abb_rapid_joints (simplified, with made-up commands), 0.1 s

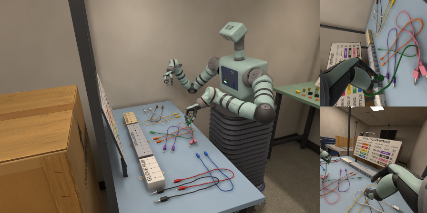R joints 26 32 24 124 113 -114 62, 437 -244 1058, 0 64 -77, 95 25 21, 14, tips 13 21 104, 13 58 105, 5 37 63. L joints 50 66 -46 131 60 -83 36, 485 196 967, 45 35 -82, -62 79 0, 2, tips 15 -29 104, 13 -49 105, 6 -38 53. Torso joints 248. Base. Camera 924 1174 1535, -25 -88 -40, -95 30 -5
T_ROB_R: MoveAbsJ [25.6,32.3,24.0,123.7,113.2,-114.5,61.7], v10, fine, tool0;
T_ROB_R: g_MoveTo 14.0;
T_ROB_R: Set_thumb [12.5,20.6,104.4];
T_ROB_R: Set_index [12.8,57.8,105.3];
T_ROB_R: Set_middle [5.4,36.5,62.5];
T_ROB_L: MoveAbsJ [50.3,65.8,-45.5,131.4,59.6,-83.0,36.1], v10, fine, tool0;
T_ROB_L: g_MoveTo 1.6;
T_ROB_L: Set_thumb [14.6,-29.3,104.0];
T_ROB_L: Set_index [13.2,-48.9,105.3];
T_ROB_L: Set_middle [5.5,-38.1,52.7];
Set_torso [247.9];
Set_base [0.0,0.0,0.0];

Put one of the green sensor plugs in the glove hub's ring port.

T_ROB_R: MoveAbsJ [25.9,32.1,23.6,123.4,112.8,-114.5,61.7], v20, fine, tool0;
T_ROB_R: g_MoveTo 14.3;
T_ROB_R: Set_thumb [12.6,20.5,104.8];
T_ROB_R: Set_index [12.5,58.0,105.3];
T_ROB_R: Set_middle [5.4,37.1,62.0];
T_ROB_L: MoveAbsJ [50.1,65.9,-45.5,130.9,59.5,-82.3,35.5], v20, fine, tool0;
T_ROB_L: g_MoveTo 0.0;
T_ROB_L: Set_thumb [14.6,-38.8,100.9];
T_ROB_L: Set_index [14.3,-39.3,101.9];
Set_base [3.5,3.5,0.0];
